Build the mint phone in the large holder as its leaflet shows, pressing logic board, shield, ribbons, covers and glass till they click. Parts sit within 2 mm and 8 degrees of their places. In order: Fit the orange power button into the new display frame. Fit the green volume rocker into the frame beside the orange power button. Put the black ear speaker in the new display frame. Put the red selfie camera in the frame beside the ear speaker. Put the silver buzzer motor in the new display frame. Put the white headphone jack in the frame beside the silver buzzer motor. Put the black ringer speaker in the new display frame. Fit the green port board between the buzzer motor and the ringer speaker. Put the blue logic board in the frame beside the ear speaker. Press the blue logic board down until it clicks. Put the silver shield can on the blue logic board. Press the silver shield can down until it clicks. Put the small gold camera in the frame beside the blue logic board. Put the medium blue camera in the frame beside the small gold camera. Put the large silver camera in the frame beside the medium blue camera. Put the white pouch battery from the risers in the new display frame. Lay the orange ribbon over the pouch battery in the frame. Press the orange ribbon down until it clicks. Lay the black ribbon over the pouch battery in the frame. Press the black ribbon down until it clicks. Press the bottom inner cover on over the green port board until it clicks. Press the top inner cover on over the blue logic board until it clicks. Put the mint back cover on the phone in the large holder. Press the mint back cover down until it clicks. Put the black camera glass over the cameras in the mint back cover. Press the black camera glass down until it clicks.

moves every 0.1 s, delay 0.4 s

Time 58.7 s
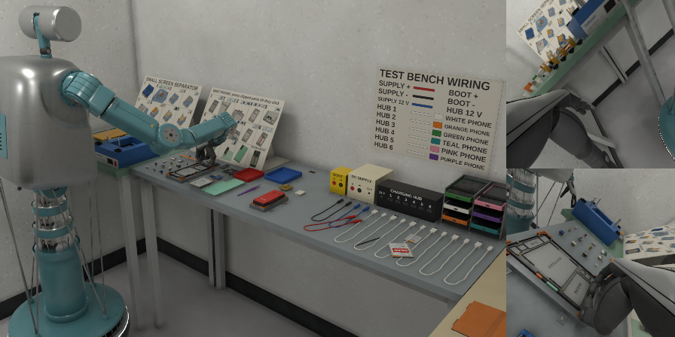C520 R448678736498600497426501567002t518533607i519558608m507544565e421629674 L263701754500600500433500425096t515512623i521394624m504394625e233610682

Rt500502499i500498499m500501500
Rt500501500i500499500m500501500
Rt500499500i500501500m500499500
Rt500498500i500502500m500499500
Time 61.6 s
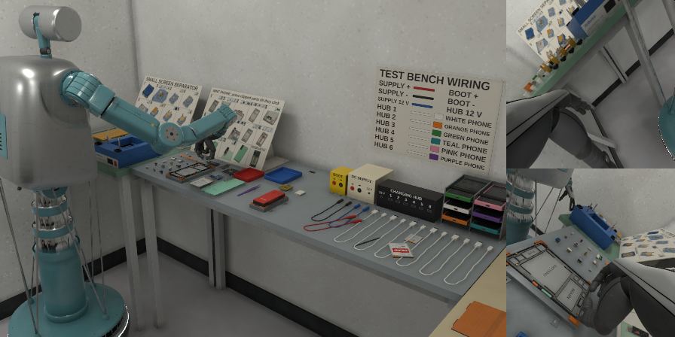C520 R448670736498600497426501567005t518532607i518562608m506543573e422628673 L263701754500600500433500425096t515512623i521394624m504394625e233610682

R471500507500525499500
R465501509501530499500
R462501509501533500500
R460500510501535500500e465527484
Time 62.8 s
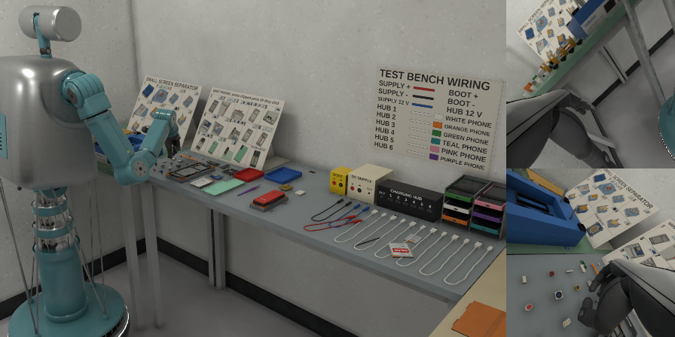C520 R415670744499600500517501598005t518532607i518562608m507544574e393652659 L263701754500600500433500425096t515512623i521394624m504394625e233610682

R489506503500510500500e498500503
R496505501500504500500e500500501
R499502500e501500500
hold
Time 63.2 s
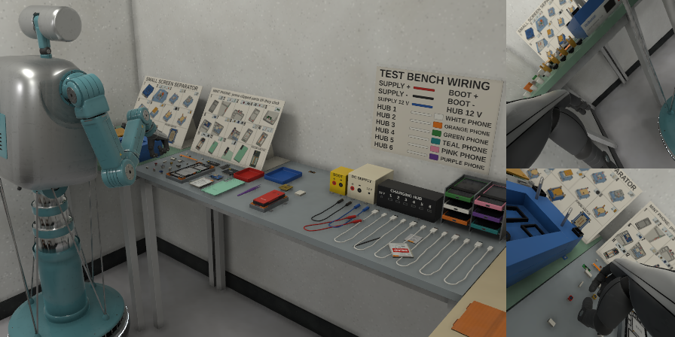C520 R400671748500600500559500581005t518532607i518562608m507544574e381656664 L263701754500600500433500425096t515512623i521394624m504394625e233610682

hold
hold
hold
hold
R497508503500501500500e504499499
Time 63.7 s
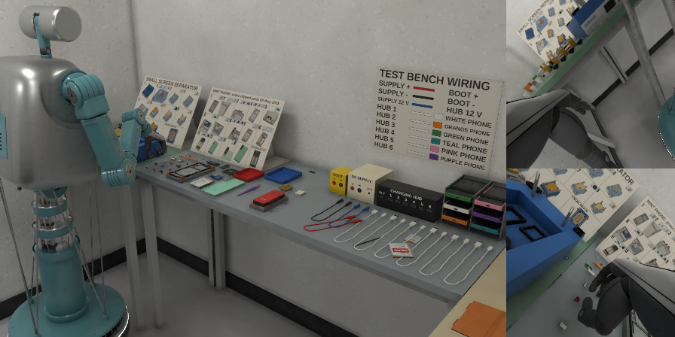C520 R397673749500600500566500575005t518532607i518562608m507544574e380656665 L263701754500600500433500425096t515512623i521394624m504394625e233610682

R495515505500502500500e507498498
R496515504e505499497
R499511501
R500508499
R500506500
hold
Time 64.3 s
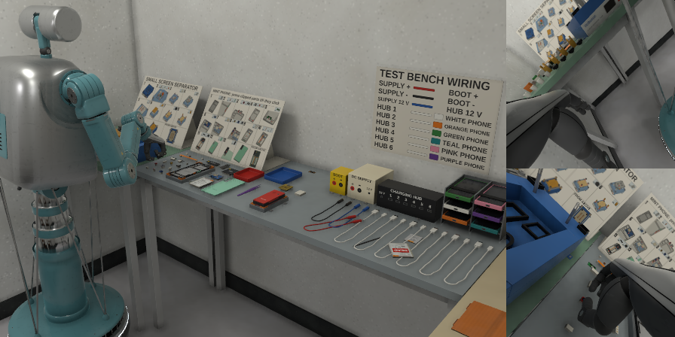C520 R396677750500600500567500574005t518532607i518562608m507544574e382656664 L263701754500600500433500425096t515512623i521394624m504394625e233610682

hold
hold
Rt500505500i500495500
hold
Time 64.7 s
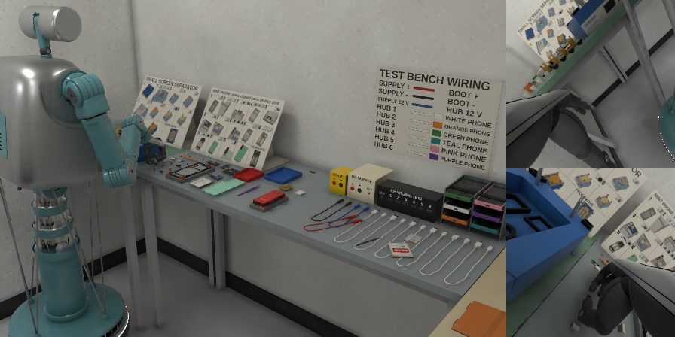C520 R396680750500600500567500574005t518532607i518562608m507544574e382656663 L263701754500600500433500425096t515512623i521394624m504394625e233610682

Ri500495500
Ri501495500
Ri501495500
Rt500497500i500499500
Rt500500498i500498498m500500499
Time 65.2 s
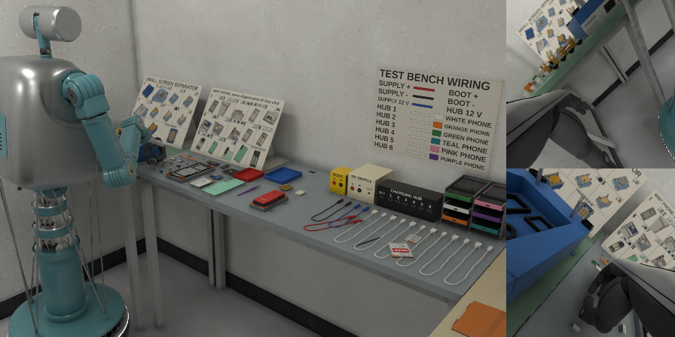C520 R396680750500600500567500574000t518536607i518558608m507544574e382656663 L263701754500600500433500425096t515512623i521394624m504394625e233610682

Rt500502497i500498497m500500497
Rt500504498i500496498
Ri501496499m500500497
Rm500500497
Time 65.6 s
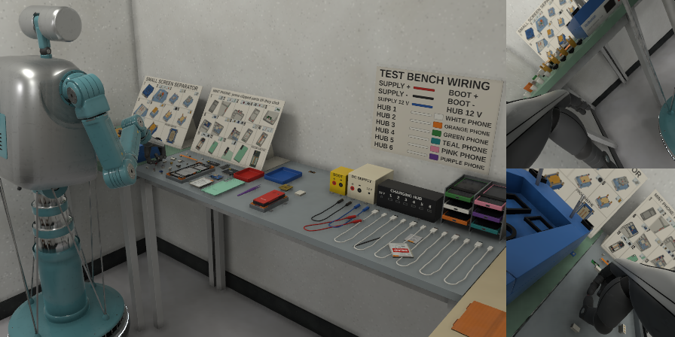C520 R396680750500600500567500574000t518535607i519554608m507544574e382656663 L263701754500600500433500425096t515512623i521394624m504394625e233610682

Rm500500497
Rm500500497
R500499500
R500495500m500500497
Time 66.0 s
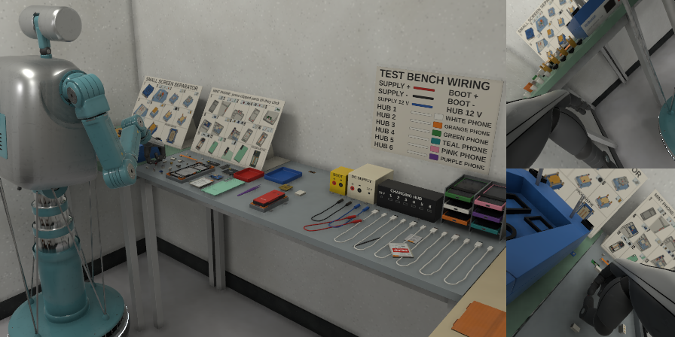C520 R396680750500600500567500574000t517535606i519554608m507544571e382656663 L263701754500600500433500425096t515512623i521394624m504394625e233610682

R500491500
R500487500
R500487500
R500489500
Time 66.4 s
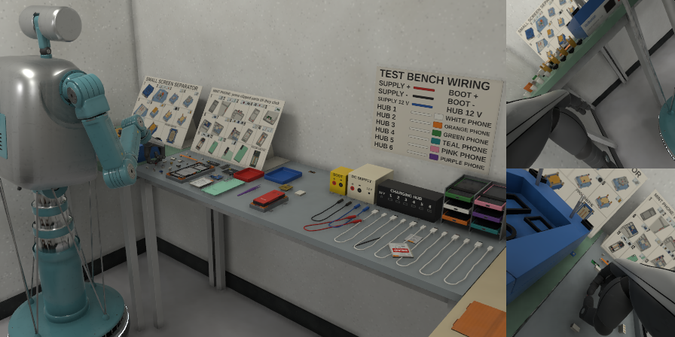C520 R396679750500600500567500574000t517535606i519554608m507544567e382656663 L263701754500600500433500425096t515512623i521394624m504394625e233610682

R500493500
R500496500
hold
hold
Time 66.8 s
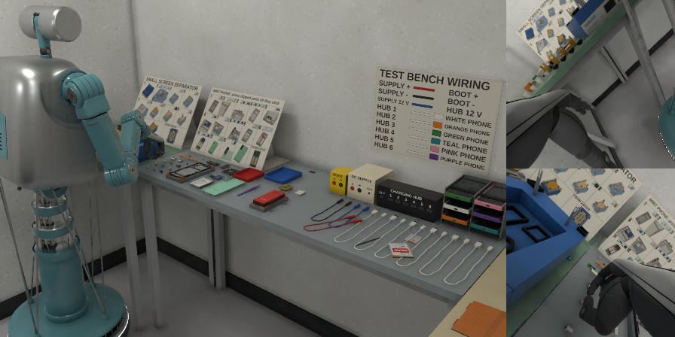C520 R396674750500600500567500574000t517535606i519554608m507544565e382656665 L263701754500600500433500425096t515512623i521394624m504394625e233610682

hold
R507497498
R515494497
R527495494
R538497491
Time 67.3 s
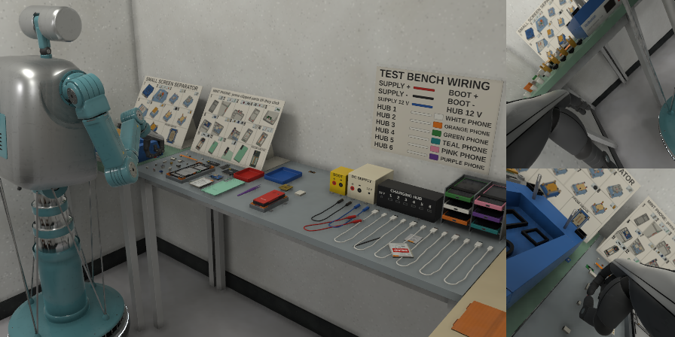C520 R396673750500600500567500574000t517535606i519554608m507544565e383656666 L263701754500600500433500425096t515512623i521394624m504394625e233610682

R544499490
R545499490
R546500490
R546500490
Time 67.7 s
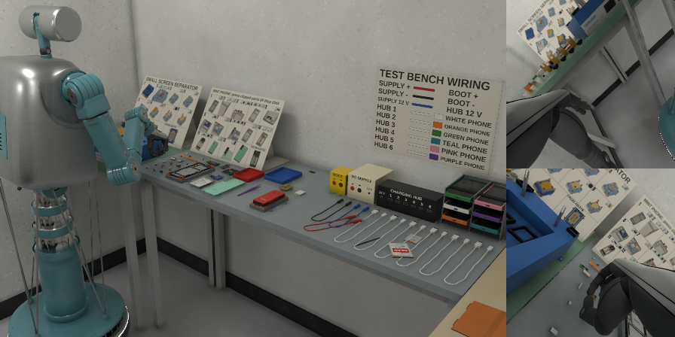C520 R402671749500600500567500574000t517535606i519554608m507544565e386655665 L263701754500600500433500425096t515512623i521394624m504394625e233610682

R545500489
R545500490
R542503490
R537507491
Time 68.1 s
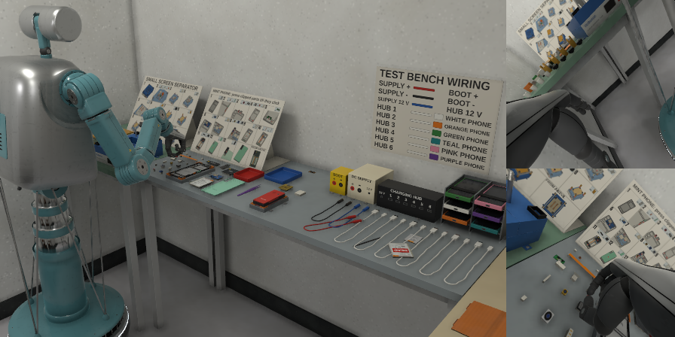C520 R421671745500600500567500574000t517535606i519554608m507544565e395651660 L263701754500600500433500425096t515512623i521394624m504394625e233610682

R522510495
R508511498
R501507500
R500503500
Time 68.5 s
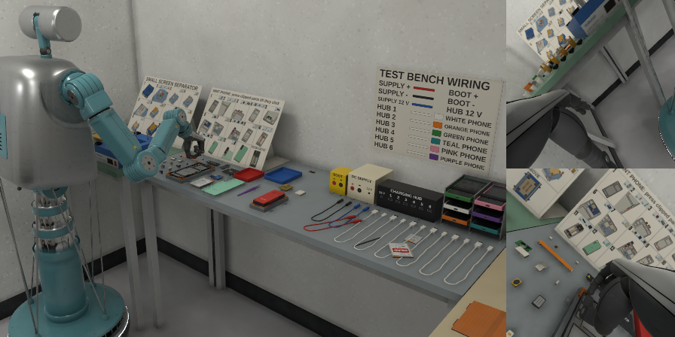C520 R440671740500600500567500574000t517535606i519554608m507544565e402647657 L263701754500600500433500425096t515512623i521394624m504394625e233610682

hold
hold
hold
hold
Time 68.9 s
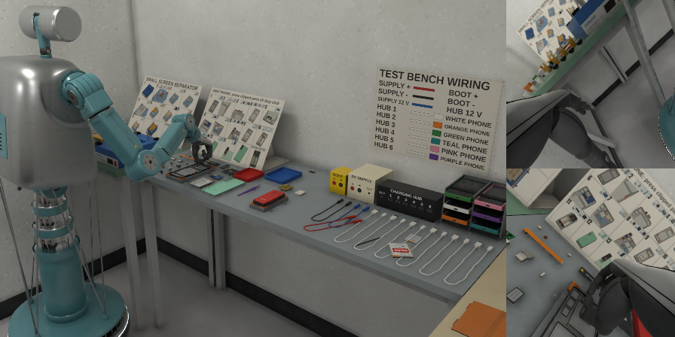C520 R446675739500600500567500574000t517535606i519554608m507544565e404646656 L263701754500600500433500425096t515512623i521394624m504394625e233610682

hold
Rt501504499i500496497m500501499
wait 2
R500501500500499500500
R499503500
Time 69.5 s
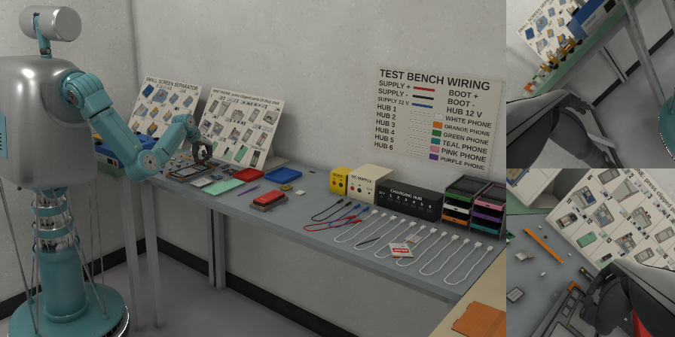C520 R446675739500600500567500574000t517535606i519554608m507544565e403646656 L263701754500600500433500425096t515512623i521394624m504394625e233610682

R499505500
R500504500
R501503501
R502502501t501505497i500498500
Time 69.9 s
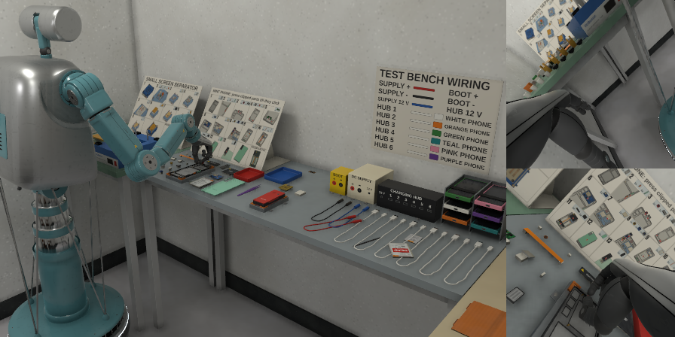C520 R446675739500600500567500574000t518535608i519553607m507545564e404646656 L263701754500600500433500425096t515512623i521394624m504394625e233610682

R501501501
R499500501
R498500500
R498501499
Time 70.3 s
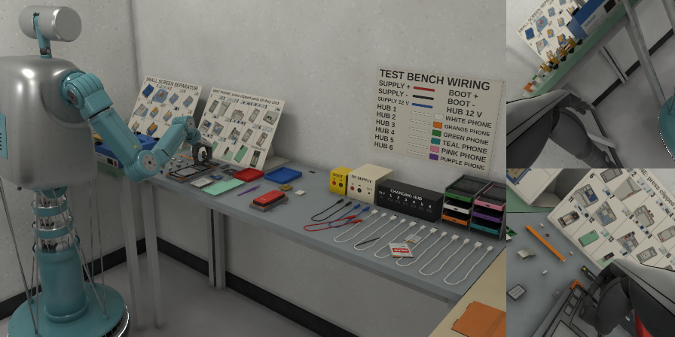C520 R446677739500600500567500575000t518535608i519553607m507545564e403647656 L263701754500600500433500425096t515512623i521394624m504394625e233610682

R499501498
hold
R501501499
R502501500
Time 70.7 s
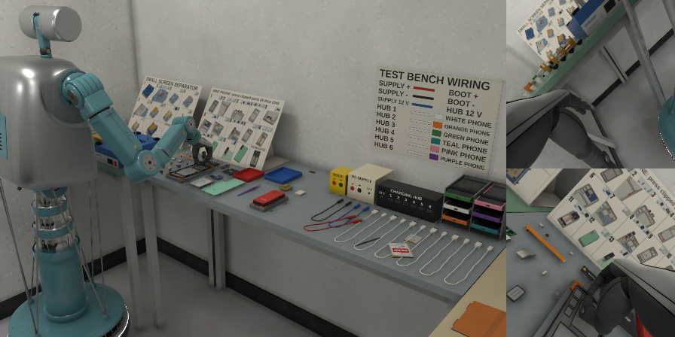C520 R446677739500600500567500575000t518535607i519554608m507545564e403647656 L263701754500600500433500425096t515512623i521394624m504394625e233610682

R501501501
hold
hold
R499501500
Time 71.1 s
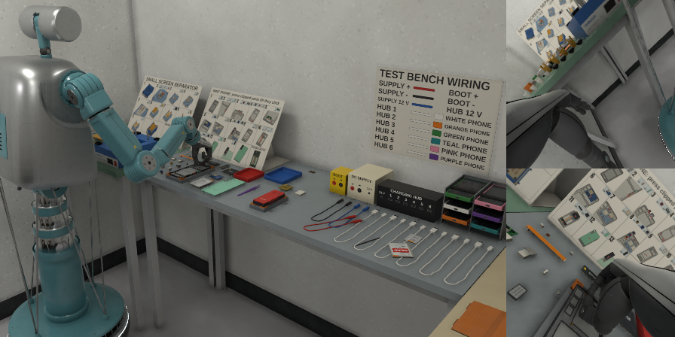C520 R446677739500600500567500575000t518535607i519554608m507545564e403647655 L263701754500600500433500425096t515512623i521394624m504394625e233610682

hold
hold
R500501500t500503498
Rt500501499i500499499
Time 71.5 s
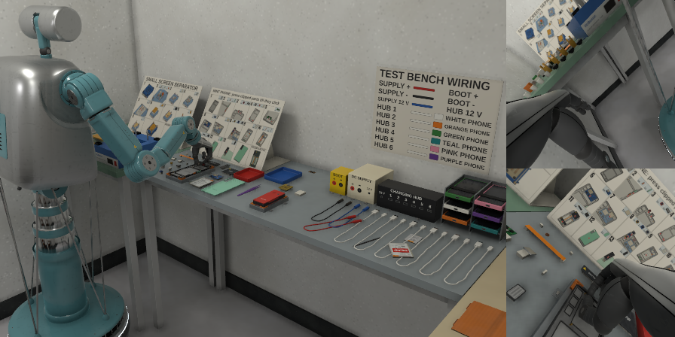C520 R446677739500600500567500575000t519535607i519554608m507545564e403647656 L263701754500600500433500425096t515512623i521394624m504394625e233610682

Rt500499500i500501500
Rt500499500
Rt500498500i500502500
Rt500499500
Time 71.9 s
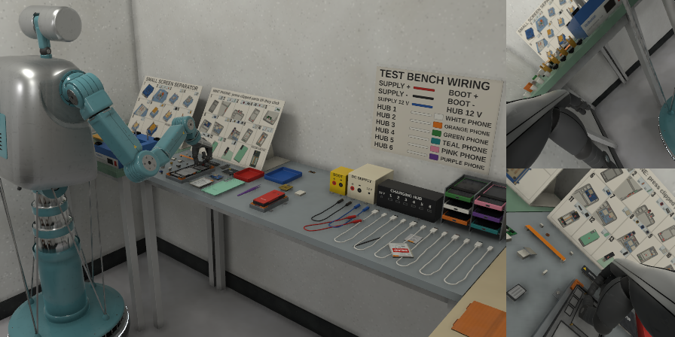C520 R446677739500600500567500574000t519535607i519554608m507545564e403647656 L263701754500600500433500425096t515512623i521394624m504394625e233610682

Rt500501500
Ri499502501
hold
hold
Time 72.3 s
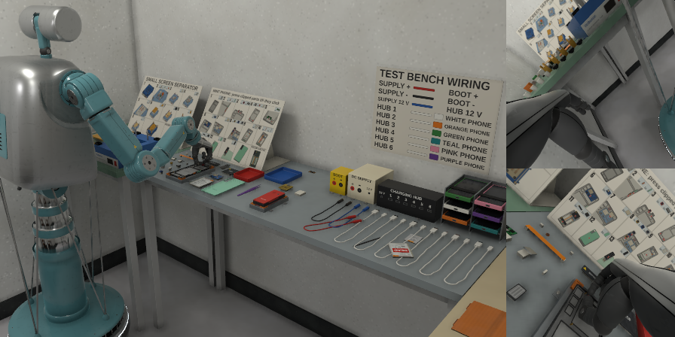C520 R446677739500600500567500575000t518534607i519554608m507545564e403647656 L263701754500600500433500425096t515512623i521394624m504394625e233610682

R501500501
R502500502
Ri499501501
hold
R500500500i500499500
R499499499
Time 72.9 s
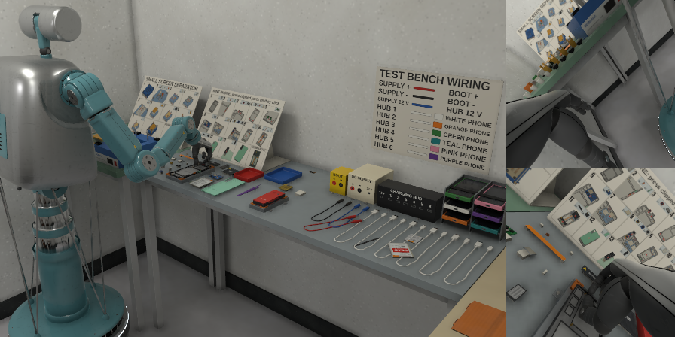C520 R446677739500600500567500575001t519535607i519556608m507545564e403647656 L263701754500600500433500425096t515512623i521394624m504394625e233610682

R499496499
R499492499t500501500
R500487500i500502500m500499503
R500485500m500499505
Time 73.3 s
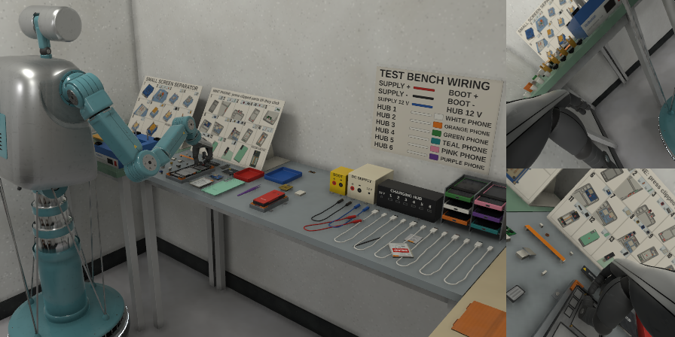C520 R446677739500600500567500575001t518534607i518556609m507545564e403647656 L263701754500600500433500425096t515512623i521394624m504394625e233610682

R500487500t499501500m500501504
R500491500m499500506
R500495500m500500502
Ri500500499m500500502
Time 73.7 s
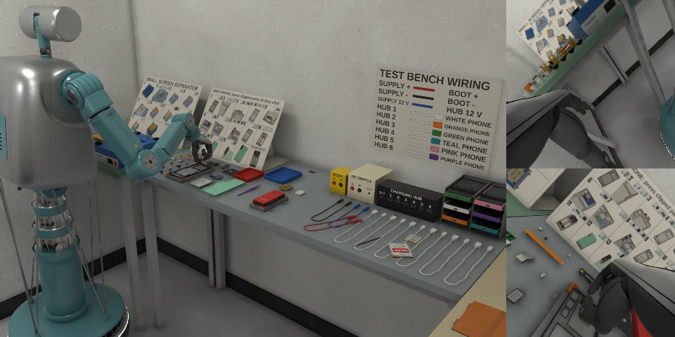C520 R446673739500600500567500574000t519535607i518557608m507544566e404646656 L263701754500600500433500425096t515512623i521394624m504394625e233610682

Rm500500502
hold
Rt500498499i500502500
R493500499500496500500t500496499i499504500m500500502
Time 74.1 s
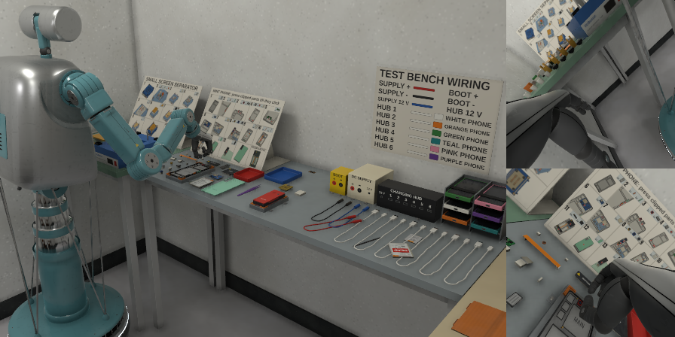C520 R446670739500600500567500575000t518536607i519558608m506544571e405645657 L263701754500600500433500425096t515512623i521394624m504394625e233610682

R484500498500490500500
R472500497500482500500
R461501497499475500500
R452500496499470500500
R446500495500466501500m500499500
R444501495500464501500
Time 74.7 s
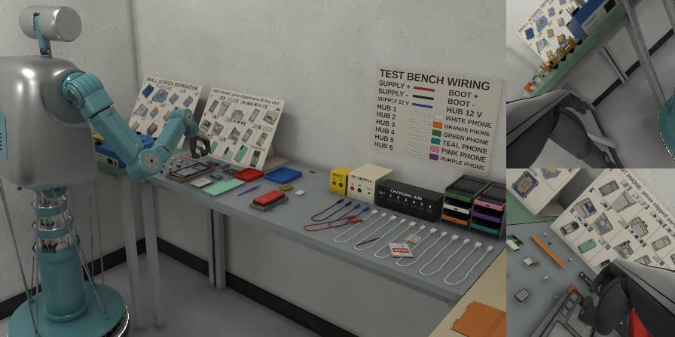C520 R443670739500600500562500579004t518533606i518561608m506544574e405645655 L263701754500600500433500425096t515512623i521394624m504394625e233610682

R445501495500464501500
R450502496500468501500
R457504497500473501500
R471506498500482501500
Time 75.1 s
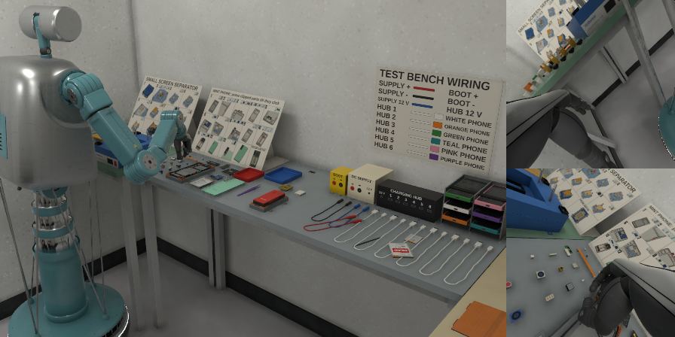C520 R423670737501600500524500597005t518532606i518562608m506544574e405644647 L263701754500600500433500425096t515512623i521394624m504394625e233610682

R484508499500490501500
R493506499
hold
hold
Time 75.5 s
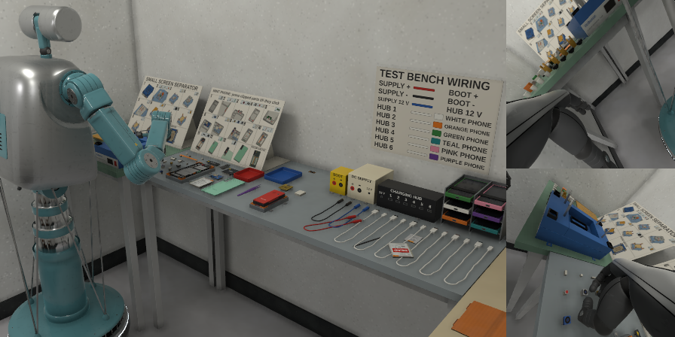C520 R402671735501600500478500597005t518532606i518562608m506543574e406643644 L263701754500600500433500425096t515512623i521394624m504394625e233610682

hold
hold
hold
hold
